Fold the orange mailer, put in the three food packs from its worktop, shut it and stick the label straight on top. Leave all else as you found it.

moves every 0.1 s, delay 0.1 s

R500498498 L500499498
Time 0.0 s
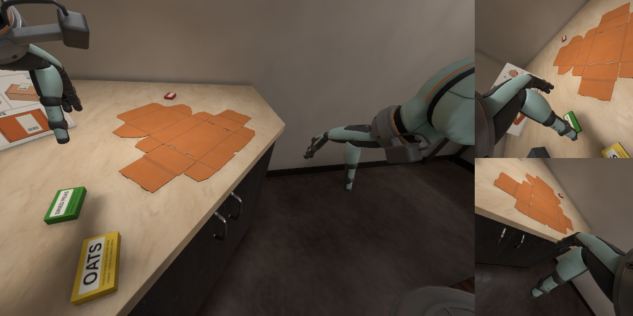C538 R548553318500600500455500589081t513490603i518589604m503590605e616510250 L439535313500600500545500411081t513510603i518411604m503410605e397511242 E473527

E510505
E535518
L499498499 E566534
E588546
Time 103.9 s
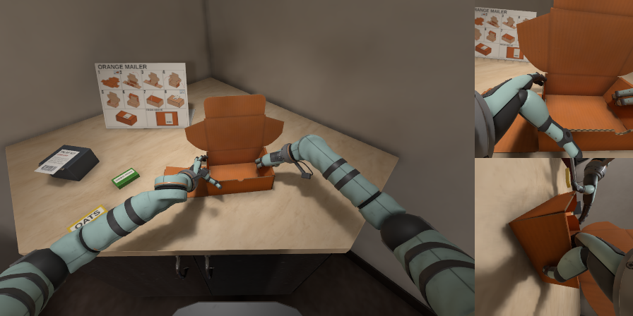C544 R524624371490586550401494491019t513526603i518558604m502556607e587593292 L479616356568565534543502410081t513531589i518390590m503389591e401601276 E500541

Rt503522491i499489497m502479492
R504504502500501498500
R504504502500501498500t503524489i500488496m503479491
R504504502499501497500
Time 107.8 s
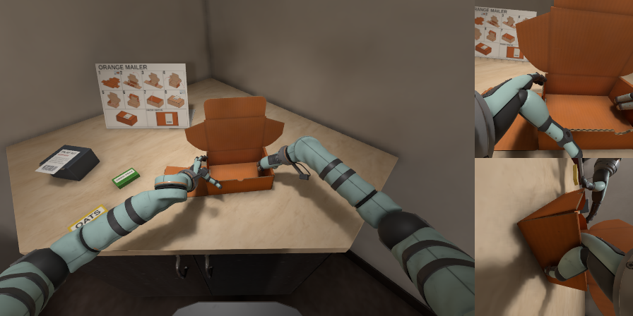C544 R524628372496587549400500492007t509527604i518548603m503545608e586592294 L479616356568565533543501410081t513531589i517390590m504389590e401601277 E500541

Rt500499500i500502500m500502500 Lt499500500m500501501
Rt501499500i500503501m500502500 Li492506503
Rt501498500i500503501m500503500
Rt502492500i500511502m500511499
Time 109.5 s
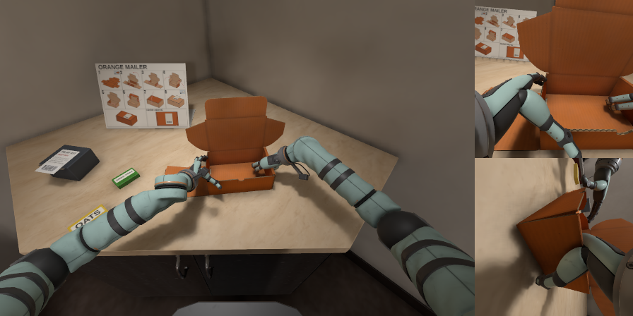C544 R524628372497588548400501492048t513507604i518568605m503568605e586592294 L479616356568565533543501410081t512532589i518390590m503389591e401601277 E500541

Lt499500500
Lt499500500
Rt500501500 Lm500502501
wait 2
R504505503 Lt500500501
R504499503
R503493503502500501500
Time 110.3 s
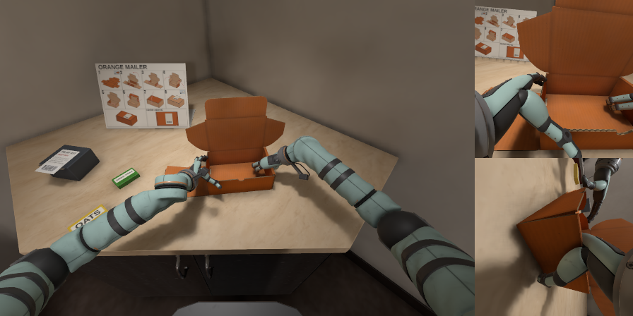C544 R525628372497588548400501492046t513510604i518568605m503568605e586592294 L479616356568565533543501410081t513531588i518390590m503389591e401601277 E500541

R502486502500500501500
R501476499495502501500t500501500 L501506502
R499470498491505501500 Li492506502
R498471497489509501500
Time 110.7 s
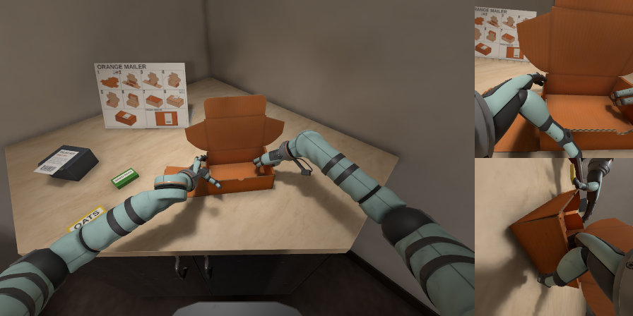C544 R525620371498590544400500495045t513510604i518568605m503568605e587587296 L478616356568565534543502410081t513531589i518390590m503390591e400601276 E500541

R499475496488513501500
R499478495488514501500
R497479496488515501500 Li492505503m501500500
R490483496488515502500
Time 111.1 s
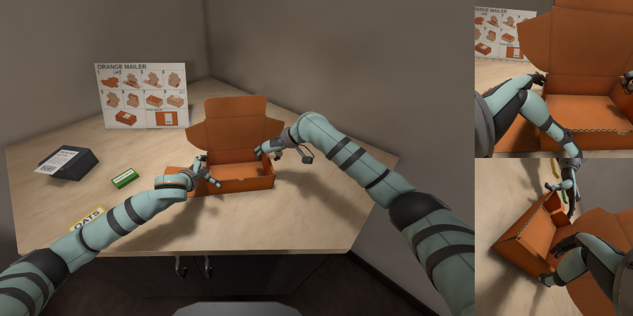C544 R525611368503595530401499512045t513511604i518568605m503568605e589581298 L478616356568565534543501410081t513531589i518390589m503390591e401601276 E500541

R483488496489514503500
R475494496489514504500
R470500496489514504500 Lt500500499i491505503
R471508497491513504500 Lm500499500
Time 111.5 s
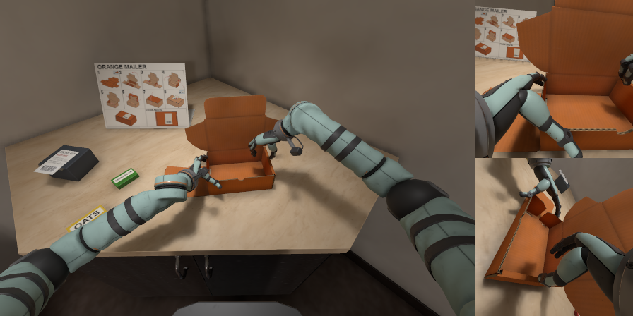C544 R518605366504599512406499534045t513511604i518568605m503568605e585576302 L478616356568565534543501410081t513531589i518390589m504390591e400601276 E500541

R475518498493510503500
R481532499496505502500 Lt499499500
R487542499
R492540499 Li491506503m500501500
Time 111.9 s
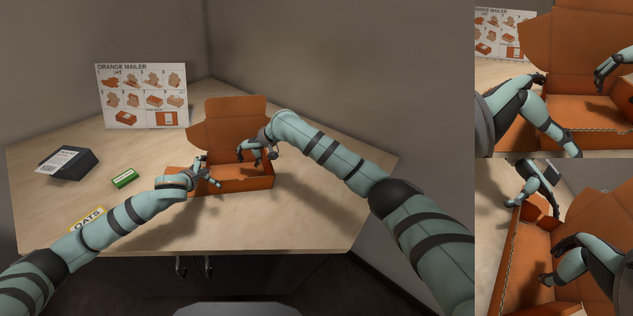C544 R507614364500600500412500547045t513511604i518568605m503568605e578579303 L478616356568565534543501410081t514531588i518389589m504389591e401601276 E500541

R495533499500500500500 Lt500500501
R498525500
R500517500
R500508501 Lt499499500
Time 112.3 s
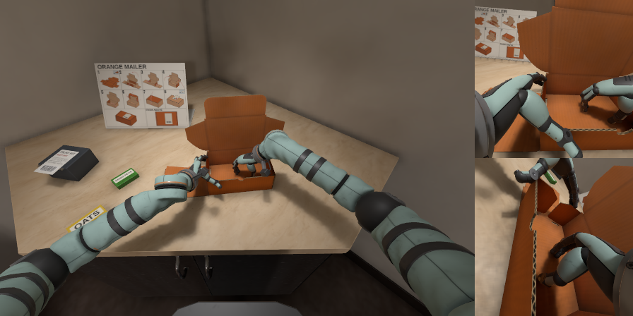C544 R504629364500600500412500547045t513511604i518568605m503568605e574587301 L478616356568565534543501410081t513531589i518390589m503389591e401601276 E500541

hold
Li490507503
Lm500501501
Lt500500501
Rt500501501m501501501 Li490507504e508511494
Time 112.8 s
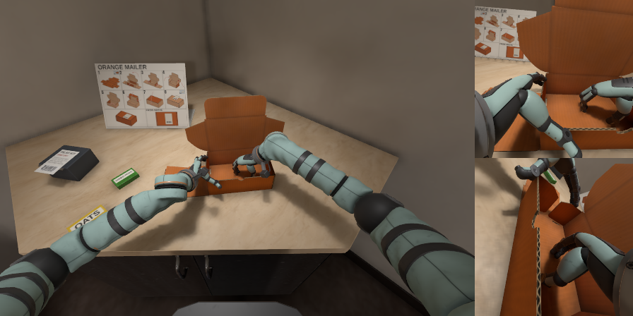C544 R504629364499600500412499547044t513510604i517567605m503567605e574587301 L478616356568565533543501410081t513531589i518390589m503389591e401601277 E500541

L501505502e519524486
R501508500 Lt499500500e527528482
Le532528481
R501508500t500501500i501501500 Le532524482
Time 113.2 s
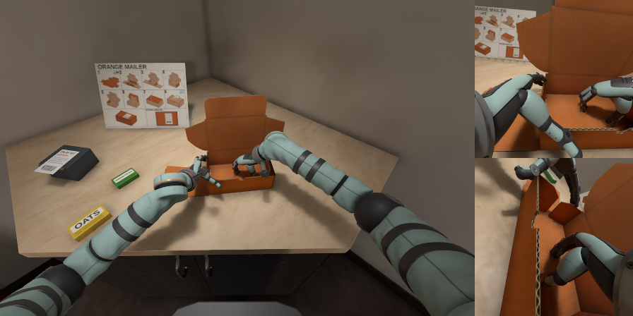C544 R504629364500600500412500548044t513511605i518567605m504567605e574587301 L479616356568565533543501410081t513531589i518390590m503389591e408609272 E500541

Le521514489
Ri501502500 L500506502i491507503m501500500
Rt500501500
Rm500501500
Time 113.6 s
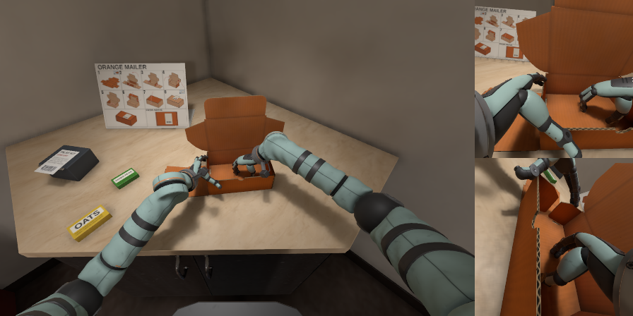C544 R504629364500600500412500548044t513511605i518568605m504568605e573587301 L478616356568565533543501410081t512531589i518390590m503389591e416616266 E500541

hold
Ri500501501m500502501 L499503502
L497494501
L491483499i491507503
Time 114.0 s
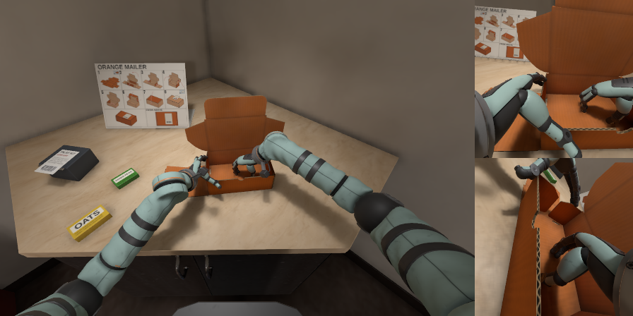C544 R504629364500600500412500548044t513511604i518568605m504568605e573587301 L478616356568566533543501410081t512531589i516391590m503389591e416616266 E500541

Ri499501500m500502501 L478476497
L466477495i501497499m501500500
L458484494i504494497
Rt500502500 L453492494i504495497m501500500
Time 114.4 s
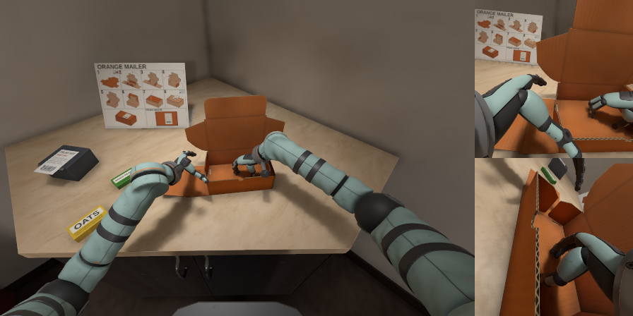C544 R504629364499600500412499547044t513510604i518567605m504567605e574587301 L467607354569566531543498410081t512531589i512394592m503389591e410613266 E500541

L451501496500501500500i504497498
Rt500503500i499502500 L452507499501503500500i504499499
Rm500503501 L453510503502508500500
L453513506503512500500
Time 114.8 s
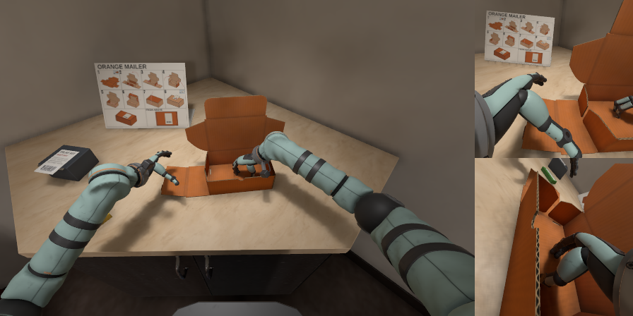C544 R504629364499600500412499547045t513510604i518568605m503567605e574587301 L443608352571565528537499407081t512531589i518390590m504389591e391606256 E500541

L452514509504512500500
L457511508504510501500
Rt500504500 L477505505503506501500
Rm500504501 L495501502
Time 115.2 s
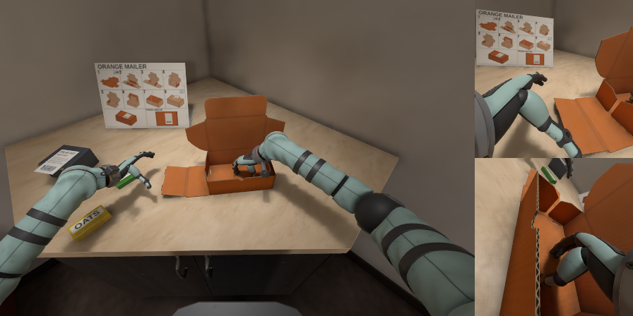C544 R504629364500600500412500547045t513510604i517568605m503567605e574587301 L427613355574564521524504403081t512531589i518390590m504389591e383598253 E500541

hold
hold
hold
hold
Rm500504501 L500500502
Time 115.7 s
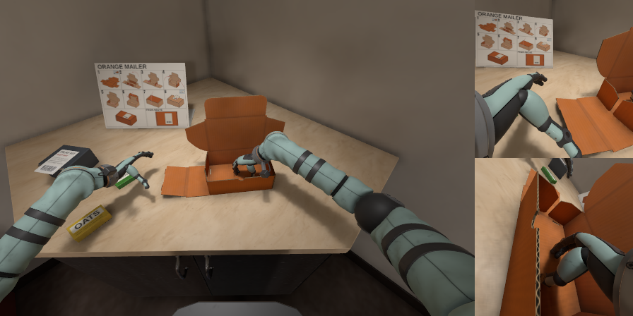C544 R504629364500600500412500547045t513510604i517568605m503567605e574587301 L426613355574564520523505403081t512531589i518390590m504389591e382598253 E500541

Rt501505500
Ri500501500 L501500501
hold
Rt501505501i500501501
hold
Rm500504501 Lt500499501i500501502
Lt501495505i500506507m500504504
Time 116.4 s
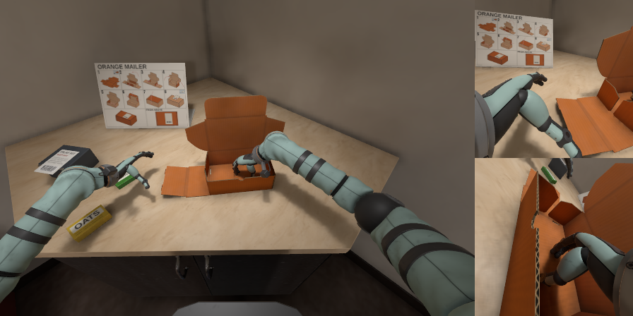C544 R504629364500600500412500547045t513511605i517568606m503568605e574587301 L426613355574564520523505403081t512531589i518390590m504389591e382598253 E500541

Rt501505500m500503501 Lt501489510i500511510m500511509
Rt501505499i501501500 Lt502484511i500517511m500514510
Rm500502501 Lt500485509i500516509m500516510
Lm500512507
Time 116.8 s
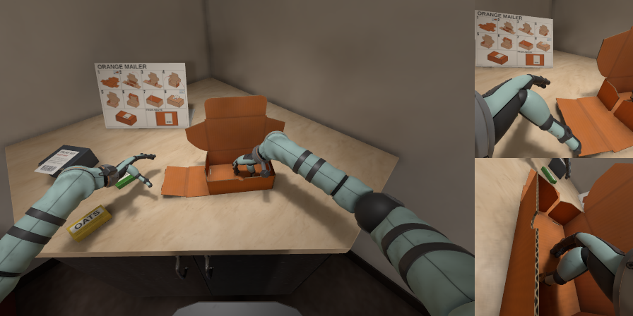C544 R504629364500600500412500547045t513511605i518568606m504569605e574587301 L426613355574564520523505403081t514521598i518401599m504398599e382598253 E500541

Ri500501500
Lm500503501
Rm499501501 L500500501t500499500
L499511502500499498500
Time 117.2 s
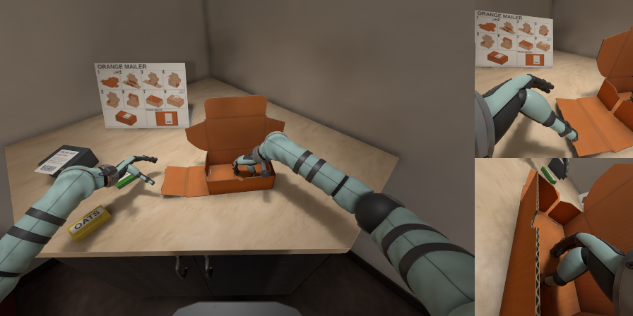C544 R504629364499600500412499547045t513510605i518568606m504569605e574587301 L426613355574564520523505403081t513511603i518411604m504410605e382598253 E500541

Rt500506500 L499525503500497497500
Ri500501500 L498533503501496496500
Rm499500501 L498535503501496496500
Rt500507499i501501499 L510524504501497497500
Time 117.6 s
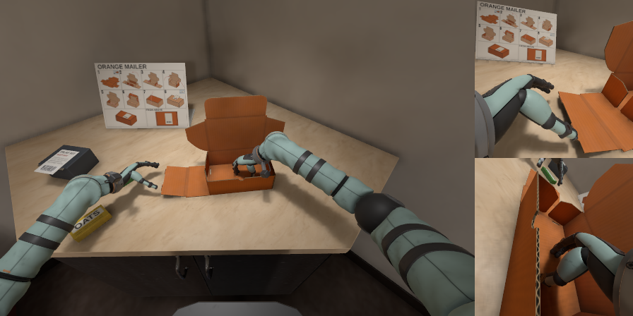C544 R504629364499600500412499547045t513510605i518568606m503569605e574587301 L426623356576561523526504404081t513511603i518411604m504410605e386602251 E500541

L526509504
Rm500500501 L536500505
L538496506500502501500
Rt501505500i499499501 L537492506502506501500
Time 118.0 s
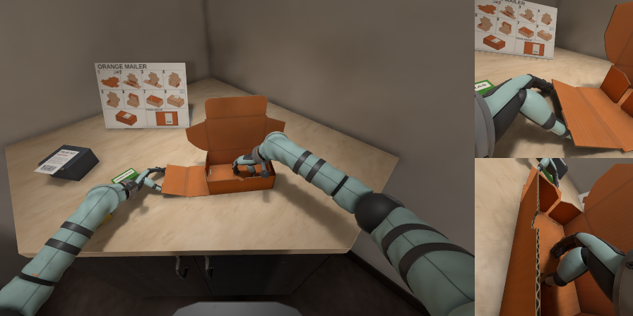C544 R504629364500600501412499547044t512512604i518568605m503568605e574587301 L435629358577558526529505404081t513511603i518411604m504410605e393608253 E500541

L535488506504510501500e510501517
L532484506506511502500e509500516
Rt501503500 L530480505509509502500
Rt501503501 L527479503512508504500
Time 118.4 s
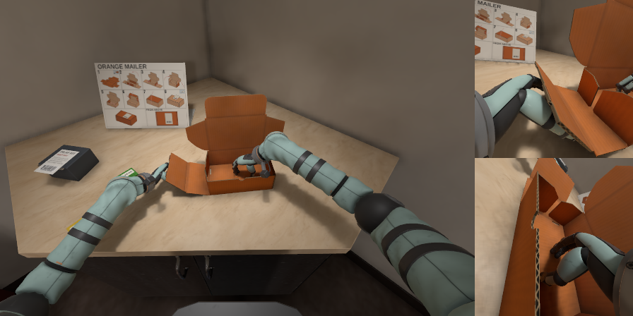C544 R504629364499600501412499547042t513513604i518568605m503568605e574587300 L450625360578559520517511402081t513511603i517410604m504410605e398609259 E500541

Rt501502501 L523482501514507505500
L519483500516506505500
L516484499517506505500i501503501
Rt501501500 L514485498517507505500
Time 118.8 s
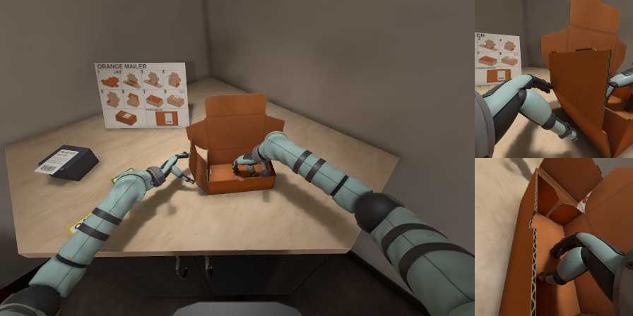C544 R504629364500600500412499547042t513513605i518568606m503567605e574587300 L459616361577559525506532405081t513511603i517410604m504410605e400610261 E500541

Rt501500500 L514485498517507505500
L515487498516507504500i502501500
Rt501499500 L516489497516507503500
Rm501501501 L516489497516508503500e504501503
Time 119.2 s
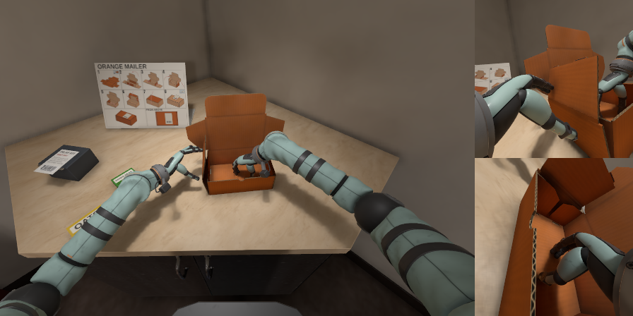C544 R504629364500600500412499547042t513513605i518568606m503567605e574587301 L465610361575558532493555417081t513511603i518412604m504410605e400609263 E500541

Rt501499500 L516489497516508503500i501499500
L512492497512506503500
Rt501498501m500502501 L505496499
Li500500499
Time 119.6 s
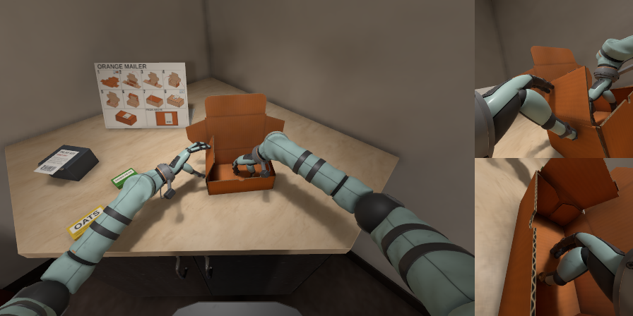C544 R504629364499600500412499547042t513513604i518568606m504567605e574587300 L471606359576553536482571432081t513511603i519411604m504410605e403611264 E500541

Rt501497500i500499499
Li499501499
L501499500500500500500i499502501
Rt501497500 Li499504502
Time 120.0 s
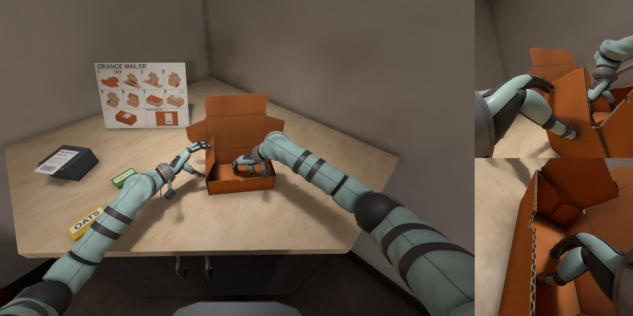C544 R504629364500600500412500547042t513512604i518567605m503567605e574587300 L471606359576553537482572433081t513511603i518412603m504410605e404611264 E500541

Rt501497501i500501501 Li499506502
Rt500496501 Li500507502
Rm500503501 Li500507501
Li500506501
